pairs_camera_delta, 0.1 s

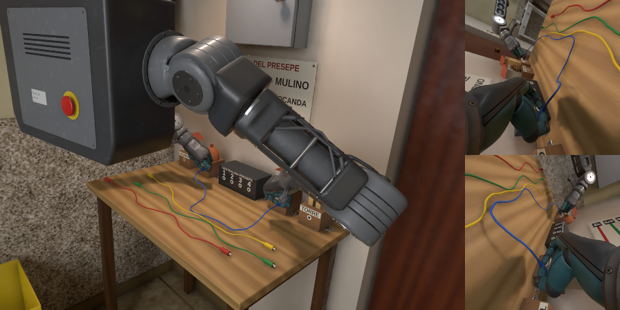R 154 159 1071, 32 72 62, -69 -27 67, 2, tips 19 34 107, 19 57 108, 6 45 62, -10 43 55. L -103 61 1318, 32 72 62, -70 -27 67, 2, tips 18 -34 106, 18 -57 108, 6 -45 62, -10 -43 55. Base. Camera 1308, 6 -95 -32

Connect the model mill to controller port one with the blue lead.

R: position x=-7 y=-1 z=+7 grip=-2 thumb thumb_x=+1 thumb_y=+8 thumb_z=-4 index index_x=+1 index_y=-8 index_z=-5 middle middle_x=+0 middle_y=+0 middle_z=+0 ring ring_x=+0 ring_y=+0 ring_z=+0 | L: position x=+7 y=+4 z=-4 rotation rx=+0.0 ry=-0.1 rz=+0.0 grip=-2 thumb thumb_x=+0 thumb_y=-8 thumb_z=-4 index index_x=+1 index_y=+8 index_z=-5 middle middle_x=+0 middle_y=+1 middle_z=+1 ring ring_x=+0 ring_y=+1 ring_z=+1 | base forward=+0 left=+0 turn_left=+0.0
